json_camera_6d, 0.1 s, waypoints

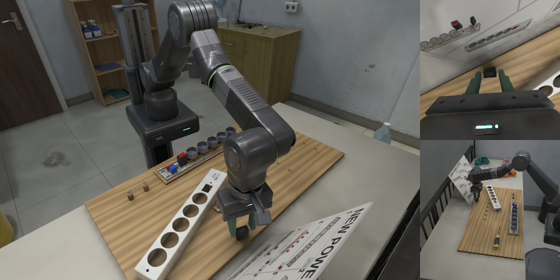R 76 205 573, 3 82 58, -95 21 -24, 40. Base. Camera 556, -3 -82 -58
{"arm": {"position": [0.076, 0.205, 0.573], "rotation": [0.317, 0.540, -0.780, -0.948, 0.208, -0.242], "gripper": 0.040}, "base": [0.000, 0.000, 0.000]}

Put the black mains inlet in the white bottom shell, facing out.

{"arm": {"position": [0.077, 0.216, 0.581], "rotation": [0.317, 0.539, -0.780, -0.948, 0.208, -0.241], "gripper": 0.040}, "base": [0.000, 0.000, 0.000]}
